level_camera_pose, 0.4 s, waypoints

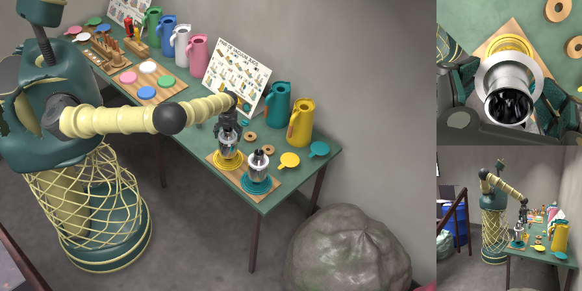R 25 1478 1374, 1 100 1, 98 -1 -21, 95. Base. Camera 1665, -1 75 66, 100 1 0
R506870594501600501598499479095 B500500500

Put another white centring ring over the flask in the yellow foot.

R506873594501600501598499479085
